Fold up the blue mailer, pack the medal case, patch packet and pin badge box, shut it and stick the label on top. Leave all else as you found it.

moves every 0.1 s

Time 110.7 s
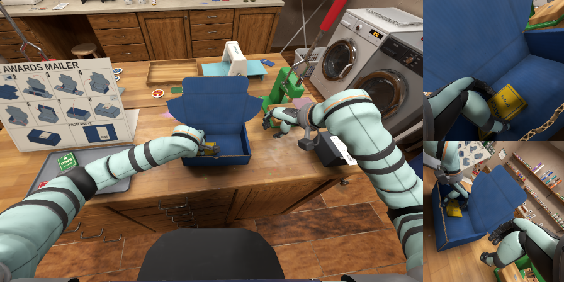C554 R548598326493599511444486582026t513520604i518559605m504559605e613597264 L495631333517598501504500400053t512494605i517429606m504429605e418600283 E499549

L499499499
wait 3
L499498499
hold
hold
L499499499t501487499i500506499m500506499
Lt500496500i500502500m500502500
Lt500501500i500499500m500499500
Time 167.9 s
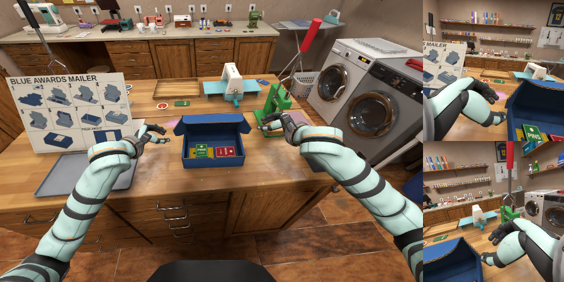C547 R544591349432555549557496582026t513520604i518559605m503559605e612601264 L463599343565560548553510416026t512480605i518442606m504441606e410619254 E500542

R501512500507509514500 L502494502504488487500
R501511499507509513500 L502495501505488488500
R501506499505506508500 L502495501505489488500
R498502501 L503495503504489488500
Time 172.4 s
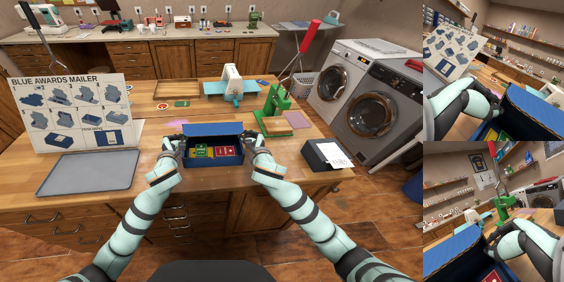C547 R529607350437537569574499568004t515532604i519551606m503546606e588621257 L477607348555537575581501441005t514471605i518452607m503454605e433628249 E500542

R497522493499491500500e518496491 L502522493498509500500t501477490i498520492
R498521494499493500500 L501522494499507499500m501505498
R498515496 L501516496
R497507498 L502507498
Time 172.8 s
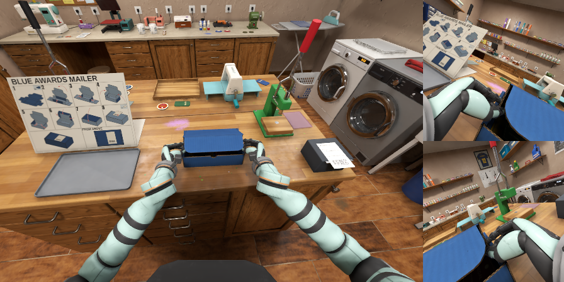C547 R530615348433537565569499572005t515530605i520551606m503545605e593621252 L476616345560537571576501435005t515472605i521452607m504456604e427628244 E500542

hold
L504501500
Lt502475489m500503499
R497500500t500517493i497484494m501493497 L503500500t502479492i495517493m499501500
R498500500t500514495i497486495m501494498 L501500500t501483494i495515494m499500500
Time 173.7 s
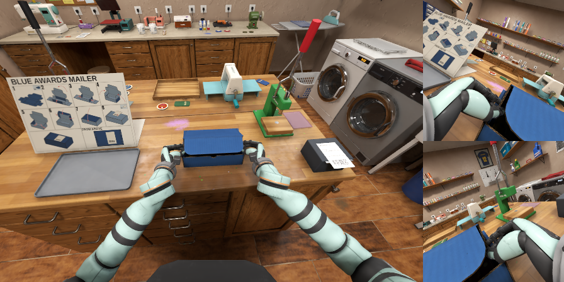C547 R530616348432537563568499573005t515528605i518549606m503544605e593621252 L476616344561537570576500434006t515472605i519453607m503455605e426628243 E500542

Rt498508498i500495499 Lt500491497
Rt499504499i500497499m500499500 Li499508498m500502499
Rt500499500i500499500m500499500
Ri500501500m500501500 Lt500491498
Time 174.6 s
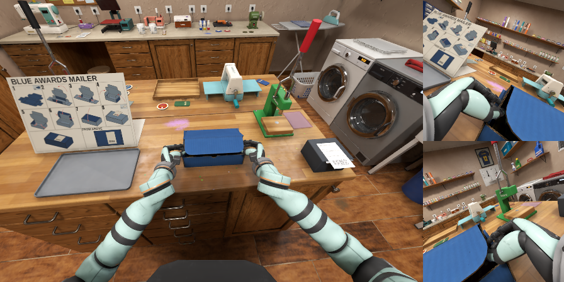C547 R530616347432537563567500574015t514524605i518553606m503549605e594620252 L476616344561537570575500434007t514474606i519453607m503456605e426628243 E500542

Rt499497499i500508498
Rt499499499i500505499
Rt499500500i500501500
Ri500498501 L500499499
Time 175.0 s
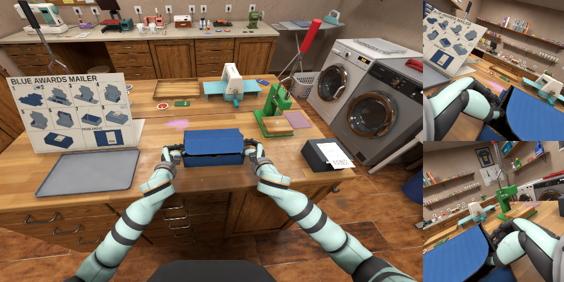C547 R529616347431537563567500574026t513521604i518561604m503558605e594620252 L476616344561537570575500434007t514474606i519454607m503456605e426628243 E500542

R501498494i500497501
R503497486
R504496481i500498500
R503496480e507500487
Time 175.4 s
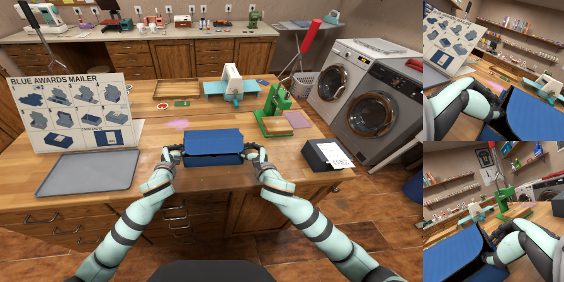C547 R531615341432537563567500574025t513521605i518558605m503558605e595621248 L476616344561537570575500434007t514474606i519454607m503456605e426628243 E500542

R508494487497498497500
R515490497493495492500
R519486502491494488500
R521485503490493487500
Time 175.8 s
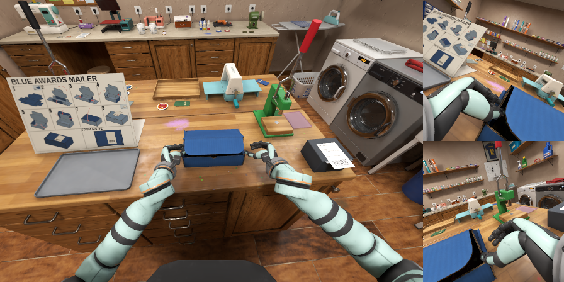C547 R537612340434553553562499579024t513521605i518558605m503558605e604615251 L476616344561537570575500434006t514474606i519454607m503456605e426628243 E500542

R519485503490493486500
R517483503491493486500e523467524
R514482504491492487500
R510481505492491487500
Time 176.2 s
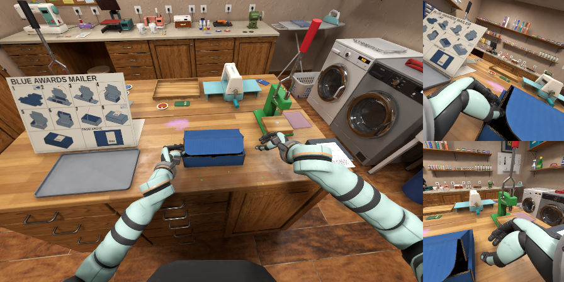C547 R545606341441572537552498585024t513521605i518558605m503558605e614601261 L476616344561538570575500434006t514474606i519454607m503456605e426628243 E500542

R506479505493491486500
R503478504493490487500
R499477504494489487500
R497476505495489487500
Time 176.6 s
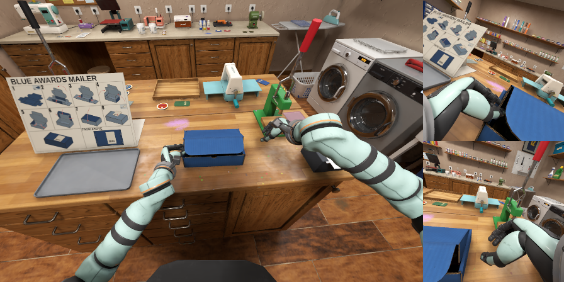C547 R546597343453586522537497593024t513521605i518558605m503558605e616587271 L476616344561538570575500434006t514474606i519454607m503456605e426628243 E500542

R495475505495489487500
R493476505495489487500
R489478504496489488500
R484480503496489487500
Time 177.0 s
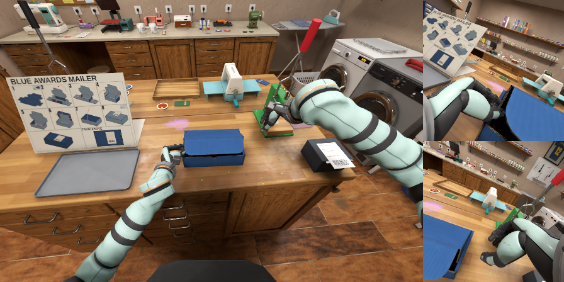C547 R543588345468594508520498598024t513521605i518558605m503558605e613575282 L476616344561538570575500434006t514474606i519454607m503456605e426628243 E500542

R474487502497490487500
R462497500498491489500
R454504498499492490500
R451509497501493491500
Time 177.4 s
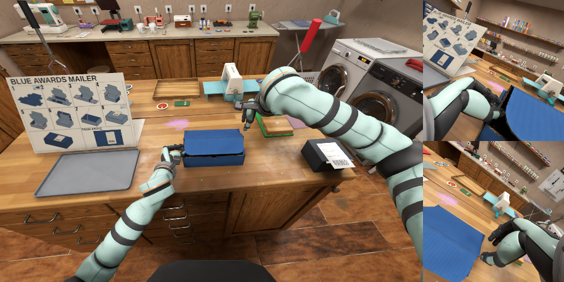C547 R526588345485599503507499600024t513521605i518558605m503558605e600569294 L476616344561538570575500434006t514474606i519454607m503456605e426628243 E500542

R450511497501493492500
R451511497501494493500e455504518
R451511496501494493500e454504515
R451511496501494493500e453502512
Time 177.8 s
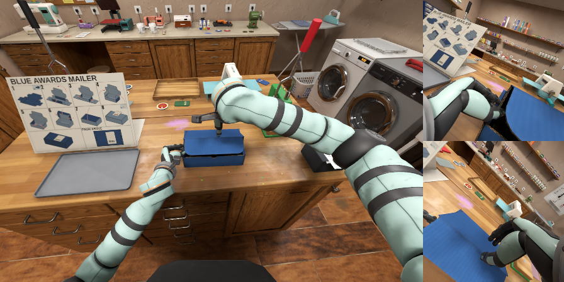C547 R505594344497600502497497600024t513521605i518558605m503558605e580570302 L476616344561538570575500434006t514474606i519454607m503456605e426628243 E500542

R464507497501495495500
R485502498
hold
R502499499
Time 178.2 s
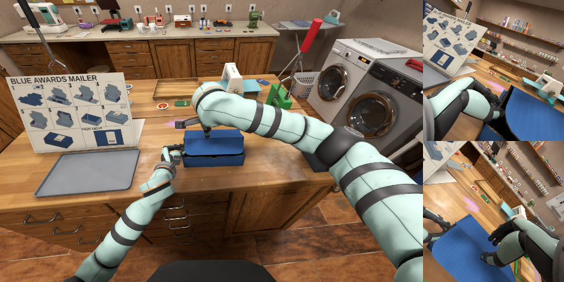C547 R498595343500600503494497600024t513521605i518558605m503558605e571570304 L476616344561537570575500434006t514474606i519454607m503456605e426628243 E500542

hold
R500499499500500500500
R500500499499500500500t500497500i500503500m500503500 Lt500494498i499504499
R501506500496501500500t500494500i500506500m500506500 Lt500498500i500501500
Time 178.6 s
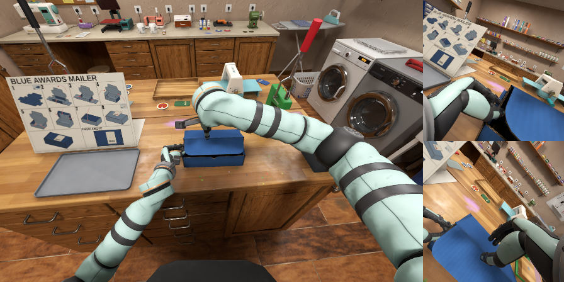C547 R498596343500600502494498600027t513520605i518559605m503559605e571570304 L476616344561537570575500434007t514474606i518454607m503456605e426628243 E500542

R502512501493502500500 Lt500501500i500499500m500499500
R502511500495502500500 Lt500501500i500499500m500498500
R501507499 Lt500502500i500498500m500497500
Lt500502500i500494501m500497500
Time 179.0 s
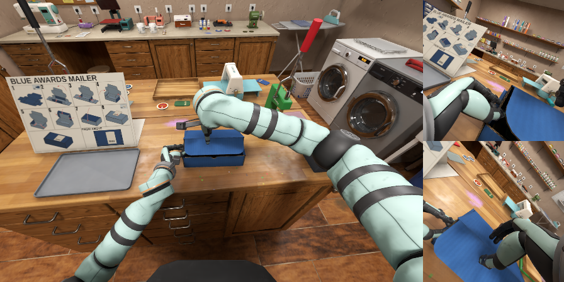C547 R499601344500600496496504600036t513515605i518564605m503564605e571572304 L476616344561538569575500434010t514476606i518454607m503454605e426628243 E500542

L501499497t500505499i500490499m500493500
L500498490t499508499i500484499m500489501e496499495
L499496483t499504499i499488497e495500490
L499496480t499500499i499494498e497502486
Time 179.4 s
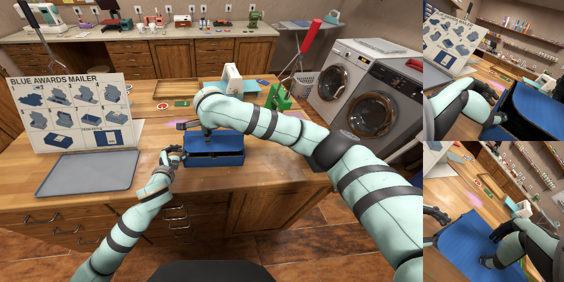C547 R499601344500600496496504600036t513515605i518564605m503564605e571572304 L476616339562538569575500434028t514482605i518440605m503444606e424628240 E500542

L497496482499501502500i500501500e496501489
Rm501499500 L491493491495503506500t499497500e489496503
L485490499491505510500
L482489502489507512500i500501500
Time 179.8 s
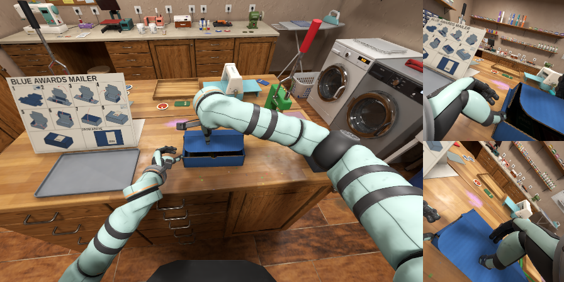C547 R499601344500600496496504600036t513515605i518564605m504564605e571572304 L471613336560550562571501429024t513479605i518442606m503443606e420627240 E500542

L482489502489507512500
Rm500499500 L484488502489507512500
L486489502490508513500
L490491503493509513500e484485524
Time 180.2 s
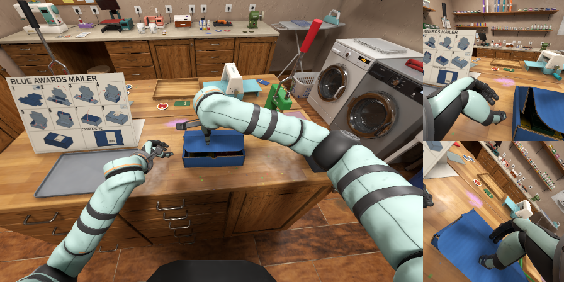C547 R499601344500600496496504600036t513515605i518564605m504564605e571572304 L464610337555570545562502421024t513479605i518442606m503443606e414622249 E500542

L492492504494510513500
L494494505495511513500
L497495505497512513500
L500495506498512512500
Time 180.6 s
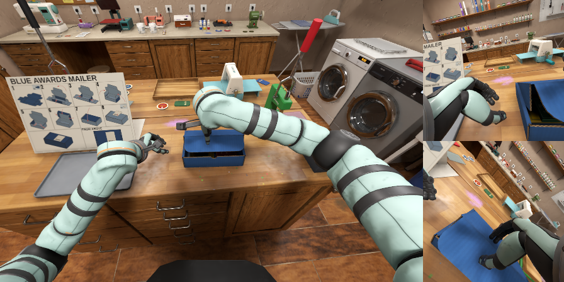C547 R499601344500600496496504600036t513515605i518564605m504564605e571572304 L461609339547583532546508412024t513479605i518442606m503443606e407615258 E500542

L501496506498513512500
L502498506499513512500
Rm499498499 L502498505500513511500
L502498504501514510500
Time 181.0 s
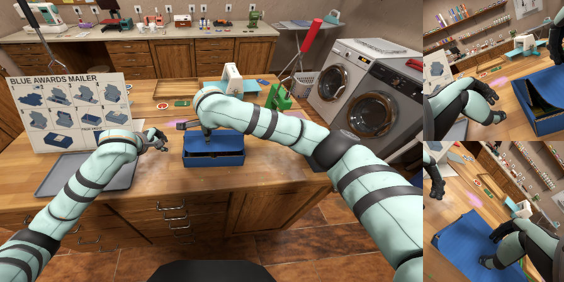C547 R499601343500600496496504600036t513515605i518564605m503564605e571572303 L461609341537590522525513404024t513479605i518442606m503443606e403609264 E500542

L503499504503515508500
Rm500499500 L503500503504515506500
L504500502505516505500
L504500501507516504500
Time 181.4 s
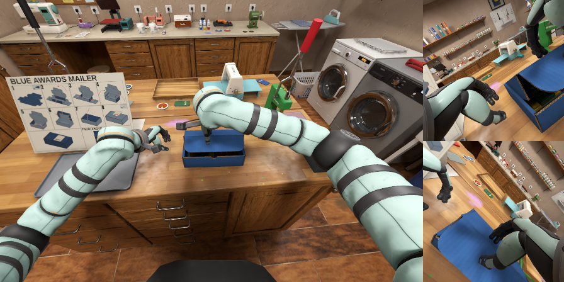C547 R499601343500600496496504600036t513515605i518564605m503563605e571572304 L463609343532592520500521402024t513479605i518442606m503443606e399605265 E500542

L504501501508516502500
L504502500508516499500
L504503498508515498500
L504503498508515497500
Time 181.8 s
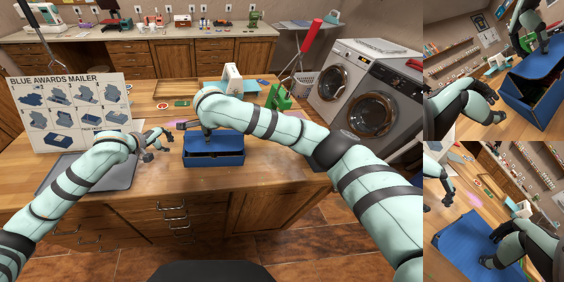C547 R499601344500600496496504600036t513515605i518564605m503563605e571572304 L464611343538590523477533408024t513479605i518442606m503443606e395604261 E500542

Rm501499501 L505503498509515497500
L504503498509515497500
L504503498509515496500
L504503498509515496500
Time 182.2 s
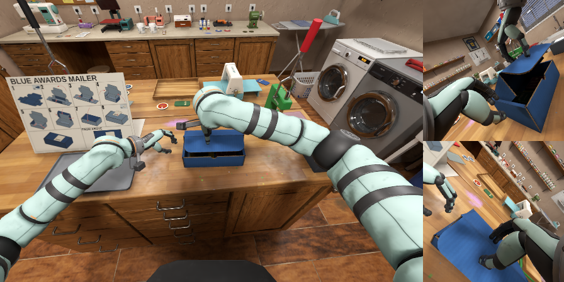C547 R499600344500600496496504600036t513515605i518564605m504563606e571572304 L466613343548584525459547421024t513479605i518442606m503443606e391601258 E500542

L503502499508513496500
L502500499505507498500
Rm500500499
hold
hold
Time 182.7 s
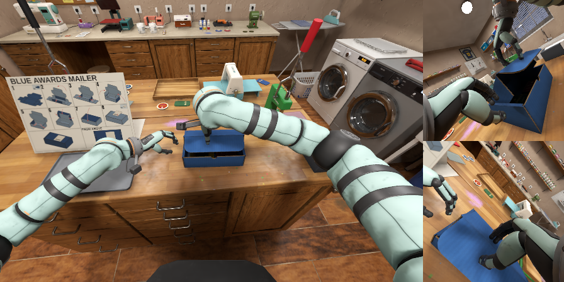C547 R499601343500600496496504600036t513515605i518564605m504564605e571572304 L467613343552581526454552428024t513479605i518442606m503443606e388598258 E500542

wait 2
L502498499
R502498498 L503498498
L502498498
hold
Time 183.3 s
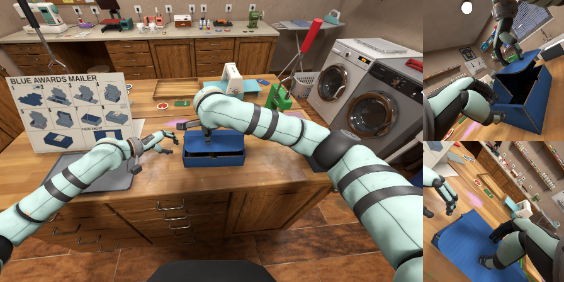C547 R499601343500600496496504600036t513515605i518564605m504564605e571572304 L467613343552581526454552428024t513479605i518442606m503443606e389599258 E500542

hold
Rm499499501 L506501499t500496500i500504500m500504500
L511504499500501500500t500494500i500506500m500506500
L512505500m500506500
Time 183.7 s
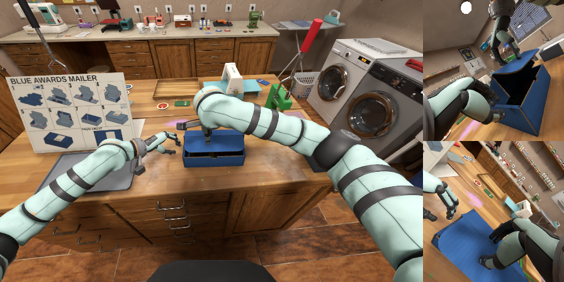C547 R499600343500600496496504600036t513515605i518564605m503564606e571572304 L470615343553581525453552429016t513475605i518446606m503447606e390600259 E500542

L511506499t500494500i500506500m500506500
L510507499t500494500i500506500m500506500
L508508499t500494500i500506500m500506500
Rm500500499 L504509498t500494499i500506499m500506499
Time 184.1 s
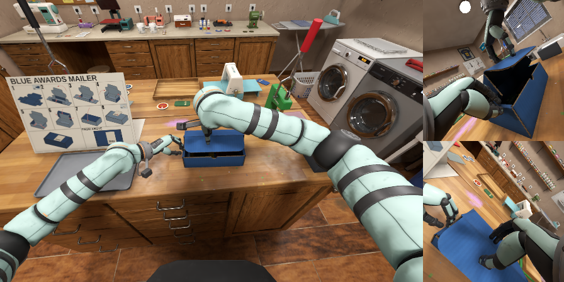C547 R499600343500600496496504600036t513515605i518564605m503563606e571572304 L473619343553581525453552429003t513469605i518453606m503454606e393603260 E500542

L500509497t500494499i500506499m500505499
Rm501500499 L499509497t500495498i500503499m500502499
L499512497500500500500t500494498i499506498m500502499
hold
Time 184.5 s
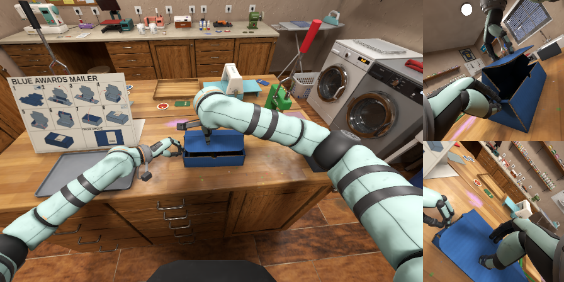C547 R499600344500600496496504600036t513515605i518564605m504564605e571572305 L473621343554580526454554430000t513463603i519448607m503457605e393604259 E500542

L501510500
Rm500499501 Lt500498499
hold
R501500500501500500500
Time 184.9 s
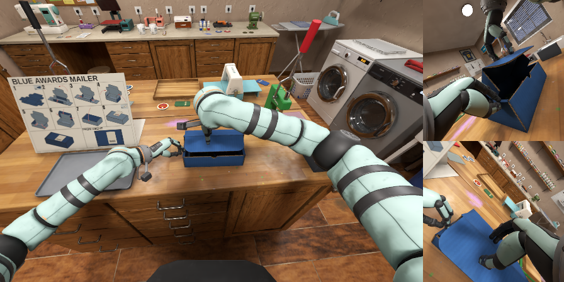C547 R499600344500600496496504600036t513515605i518564605m504563605e571572305 L472621343555579526454555430000t513461603i519448607m503457605e393604259 E500542

R501502499507500500500
R502505497514500500500
R502505496517500501500
R501505497517500501500m499500500
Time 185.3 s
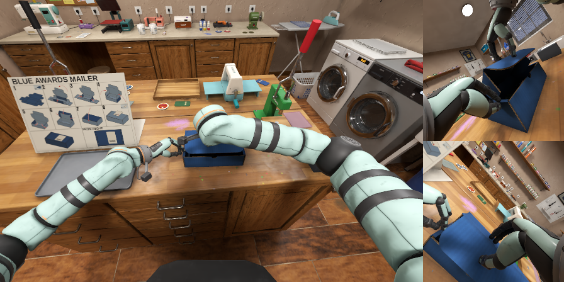C547 R499602343499599517496483598036t513515605i518564605m504563606e573575304 L472621343555579526454555430000t513461603i519448607m503457605e393604259 E500542

R501505498517500501500
R501505498518500501500
R501506499518499501500
R501506499518499501500t499500500m501500500
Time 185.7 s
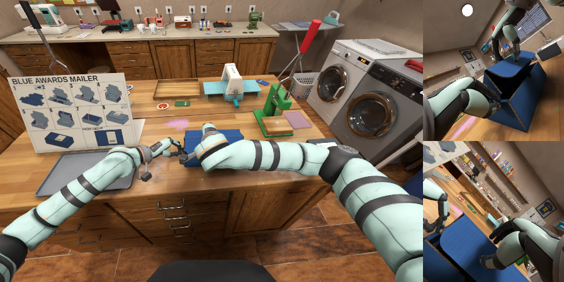C547 R499604343498590543496457590036t513515605i518564605m503563606e576581301 L472621343555579527454555430000t513461603i519448607m503457605e393604259 E500542

R501506500518500501500
R501506500518500501500
R501506500518500501500e500507497
R501506501518500500500e499505498
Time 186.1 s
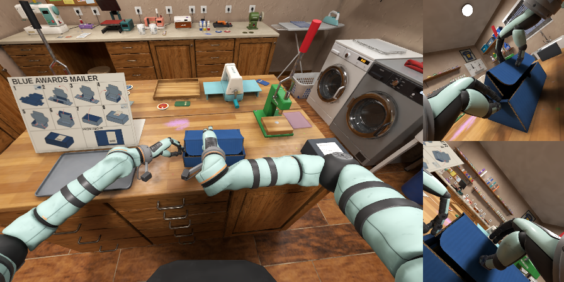C547 R499606343497576565497435576037t512514605i518564605m504563606e576585300 L472621343555579527454555430000t513461603i519448607m503457605e393604259 E500542

R501506502518500500500t500501500e497507497
R501507502518500501500e497508496
R501509501517500501500t500501500e496510496
R501512500515500501500e495511495
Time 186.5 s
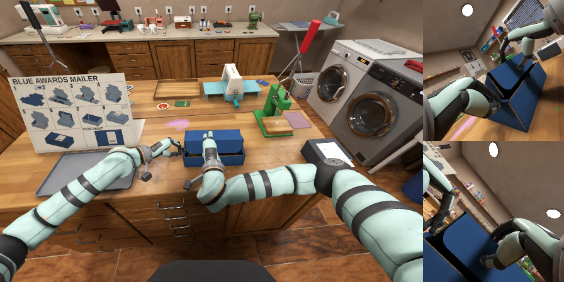C547 R499609343497557582497418557036t512515604i518564605m504563606e575588298 L472621343555579527455555430000t513461603i519448607m503457605e393604259 E500542

R501514498512500501500
R501513497507500500500
R501508497497500500500m500500499
R501502498487500500500i500499500
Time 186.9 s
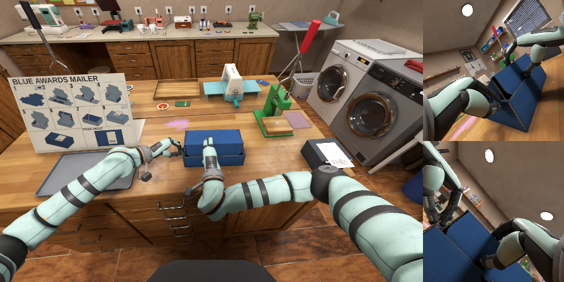C547 R499613341496555584498416555037t512515604i518565605m504565606e574593296 L472621343555579527454555430000t513461603i519448607m503457605e393604259 E500542

R501500499482500499500e505493503
R501499499482500499500m499498499
R501499499482500499500
R501500499481500500500i500497500e503495503
